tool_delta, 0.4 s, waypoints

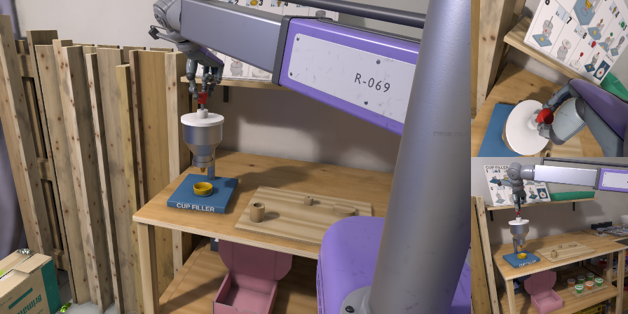R -82 181 947, 0 100 1, 64 0 77, 24, tips 15 23 122, 24 61 123, 7 63 123, -9 31 75, -17 31 66. Camera 1300, 1 36 93, 100 -3 0

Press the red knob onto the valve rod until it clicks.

R500500488500500500485t501509498i499495499m500495498r500498494l501500494
